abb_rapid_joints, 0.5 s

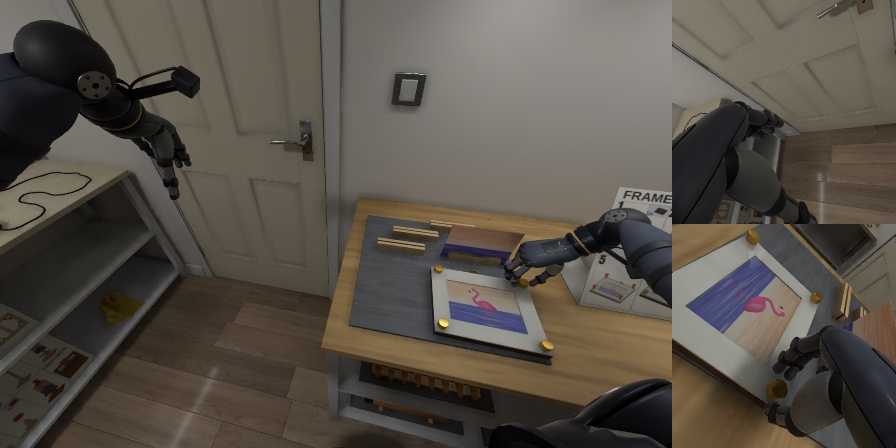R joints -13 70 20 68 107 -89 -93, 363 -596 47, 0 0 -100, 43 90 0, 30, tips 15 24 124, 24 69 125, 6 70 126, -10 40 66, -22 39 60. L joints 92 32 -63 93 61 -97 52, 609 142 341, 0 0 -100, -100 0 0, 96, tips 15 12 123, 21 -106 124, 4 -106 125, -13 -107 122, -28 -104 102. Torso joints 667. Base. Camera 131 -24 586, 72 -21 -66, -28 -96 0
T_ROB_R: MoveAbsJ [-13.2,70.0,19.8,68.2,106.7,-89.4,-92.6], vmax, fine, tool0;
T_ROB_R: g_MoveTo 30.4;
T_ROB_R: Set_thumb [14.6,24.2,124.1];
T_ROB_R: Set_index [24.2,69.1,125.4];
T_ROB_R: Set_middle [6.5,70.0,125.5];
T_ROB_R: Set_ring [-9.8,40.3,66.2];
T_ROB_R: Set_little [-21.7,39.0,59.8];
T_ROB_L: MoveAbsJ [92.3,32.4,-62.8,92.7,61.2,-97.3,51.6], vmax, fine, tool0;
T_ROB_L: g_MoveTo 96.0;
T_ROB_L: Set_thumb [15.1,12.0,123.1];
T_ROB_L: Set_index [21.1,-105.7,124.2];
T_ROB_L: Set_middle [4.0,-106.2,125.3];
T_ROB_L: Set_ring [-12.5,-106.9,121.5];
T_ROB_L: Set_little [-28.1,-104.4,102.2];
Set_torso [667.5];
Set_base [0.0,0.0,0.0];

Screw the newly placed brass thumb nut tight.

T_ROB_R: MoveAbsJ [7.2,71.5,-0.1,59.8,104.8,-101.0,-109.9], vmax, fine, tool0;
T_ROB_R: Set_thumb [14.8,24.5,124.1];
T_ROB_R: Set_index [24.1,69.0,125.4];
T_ROB_R: Set_middle [6.4,69.5,125.5];
T_ROB_R: Set_ring [-9.8,40.3,65.4];
T_ROB_R: Set_little [-21.3,39.5,59.4];
T_ROB_L: MoveAbsJ [92.2,32.3,-62.8,92.7,61.2,-97.4,51.7], vmax, fine, tool0;
